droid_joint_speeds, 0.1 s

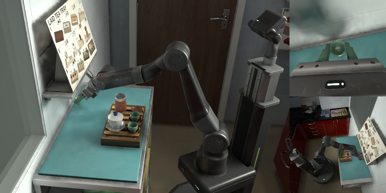R joints 37 35 73 -3 28 4, 565 -475 66, 54 -44 -72, -63 -77 0, 43. Torso joints 247. Base. Camera 884 890 927, -39 -76 -52, -90 44 2

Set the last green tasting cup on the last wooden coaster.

[0.27, -0.43, 0.10, 0.79, 0.36, -1.13, 0.70, 0.000, 0.000, 0.000, 0.00]
